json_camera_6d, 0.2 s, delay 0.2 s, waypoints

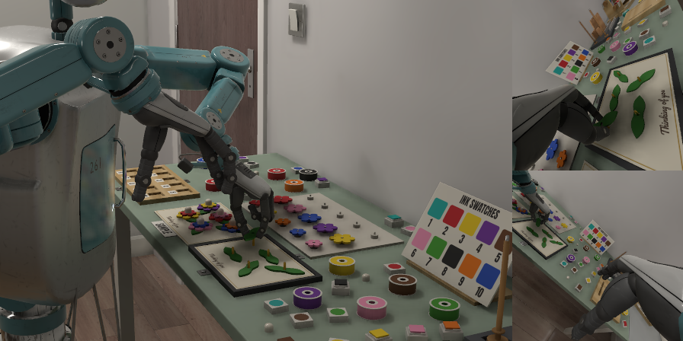R -99 23 1037, 0 96 27, 91 -11 40, 96, tips 15 -12 123, 21 106 124, 4 106 125. L -6 119 1526, 3 97 26, -94 -6 34, 5, tips 15 -32 124, 15 -60 126, 6 -44 73. Base. Camera 564, 0 -96 -27
{"right": {"position": [-0.099, 0.023, 1.037], "rotation": [-0.411, -0.246, 0.878, 0.912, -0.111, 0.396], "gripper": 0.096, "thumb": [0.015, -0.012, 0.123], "index": [0.021, 0.106, 0.124], "middle": [0.004, 0.106, 0.125]}, "left": {"position": [-0.006, 0.119, 1.526], "rotation": [-0.348, 0.253, -0.903, -0.937, -0.060, 0.344], "gripper": 0.005, "thumb": [0.015, -0.032, 0.124], "index": [0.015, -0.060, 0.126], "middle": [0.006, -0.044, 0.073]}, "base": [0.000, 0.000, 0.000]}

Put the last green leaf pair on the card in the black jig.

{"right": {"position": [-0.099, 0.023, 1.037], "rotation": [-0.411, -0.246, 0.878, 0.912, -0.111, 0.396], "gripper": 0.096, "thumb": [0.015, -0.012, 0.123], "index": [0.021, 0.106, 0.124], "middle": [0.004, 0.106, 0.125]}, "left": {"position": [-0.004, 0.130, 1.529], "rotation": [-0.345, 0.253, -0.904, -0.938, -0.059, 0.341], "gripper": 0.003, "thumb": [0.015, -0.034, 0.124], "index": [0.015, -0.059, 0.125], "middle": [0.006, -0.043, 0.073]}, "base": [0.000, 0.000, 0.000]}
